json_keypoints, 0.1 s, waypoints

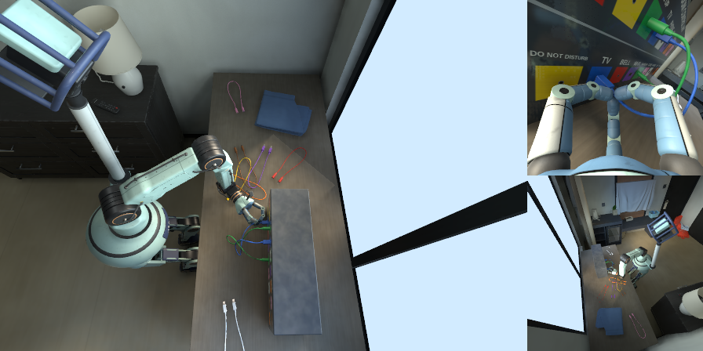R 473 -100 64, 50 -87 -3, -87 -50 -5, 5, tips 0 -12 131, 9 3 132, -9 2 132. Base. Camera 369 -411 1208, 13 43 -89, 98 -20 5
{"arm": {"points": [413.1, 4.3, 67.5, 483.5, -93.6, 65.1, 462.1, -105.8, 63.9], "thumb": [0.0, -12.2, 130.9], "index": [8.7, 3.2, 131.9], "middle": [-9.2, 2.5, 132.0]}, "base": [0.0, 0.0, 0.000]}

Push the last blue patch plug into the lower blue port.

{"arm": {"points": [409.6, 5.4, 67.3, 488.8, -87.6, 65.6, 448.9, -110.2, 63.4], "thumb": [0.0, -19.2, 133.1], "index": [17.6, 10.7, 132.7], "middle": [-17.9, 11.3, 132.7]}, "base": [0.2, -0.3, 0.000]}
